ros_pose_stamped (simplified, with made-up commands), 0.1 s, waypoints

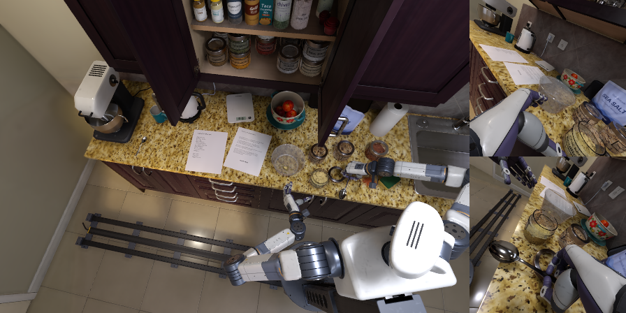R 451 -167 55, -8 0 -100, 61 79 -5, 0, tips 17 36 106, 19 54 107, 7 44 69, -10 41 61, -22 40 55. L 407 118 107, 59 -69 -42, -76 -65 0, 96, tips 15 13 123, 21 -105 124, 4 -106 125, -13 -107 122, -28 -104 102. Base. Camera 59 423 1389, 42 -1 -91, -14 -99 -6
right_pose: {position: {x: 0.4514, y: -0.1673, z: 0.0551}, orientation: {x: -0.322, y: -0.946, z: 0.013, w: 0.037}}
right_gripper: {position: 0.0000}
right_thumb: {thumb_x: 0.0172, thumb_y: 0.0360, thumb_z: 0.1059}
right_index: {index_x: 0.0189, index_y: 0.0542, index_z: 0.1073}
right_middle: {middle_x: 0.0065, middle_y: 0.0440, middle_z: 0.0689}
right_ring: {ring_x: -0.0098, ring_y: 0.0412, ring_z: 0.0609}
right_little: {little_x: -0.0215, little_y: 0.0403, little_z: 0.0553}
left_pose: {position: {x: 0.4074, y: 0.1177, z: 0.1066}, orientation: {x: 0.766, y: -0.352, z: 0.488, w: 0.225}}
left_gripper: {position: 0.0960}
left_thumb: {thumb_x: 0.0150, thumb_y: 0.0128, thumb_z: 0.1228}
left_index: {index_x: 0.0210, index_y: -0.1054, index_z: 0.1243}
left_middle: {middle_x: 0.0042, middle_y: -0.1060, middle_z: 0.1250}
left_ring: {ring_x: -0.0129, ring_y: -0.1066, ring_z: 0.1220}
left_little: {little_x: -0.0283, little_y: -0.1043, little_z: 0.1022}
base: {forward: 0.0000, left: 0.0000, turn_left: 0.000}

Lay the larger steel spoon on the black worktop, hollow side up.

right_pose: {position: {x: 0.4524, y: -0.2227, z: 0.0339}, orientation: {x: -0.323, y: -0.946, z: 0.028, w: 0.021}}
right_thumb: {thumb_x: 0.0187, thumb_y: 0.0388, thumb_z: 0.1039}
right_index: {index_x: 0.0192, index_y: 0.0510, index_z: 0.1062}
right_middle: {middle_x: 0.0065, middle_y: 0.0440, middle_z: 0.0690}
right_ring: {ring_x: -0.0100, ring_y: 0.0413, ring_z: 0.0605}
right_little: {little_x: -0.0207, little_y: 0.0402, little_z: 0.0546}
left_pose: {position: {x: 0.4072, y: 0.1177, z: 0.1067}, orientation: {x: 0.767, y: -0.350, z: 0.489, w: 0.224}}
left_gripper: {position: 0.0956}
left_thumb: {thumb_x: 0.0150, thumb_y: 0.0125, thumb_z: 0.1229}
left_index: {index_x: 0.0209, index_y: -0.1062, index_z: 0.1243}
left_middle: {middle_x: 0.0033, middle_y: -0.1060, middle_z: 0.1258}
left_little: {little_x: -0.0275, little_y: -0.1035, little_z: 0.1027}
base: {forward: -0.0001, left: -0.0003, turn_left: 0.000}
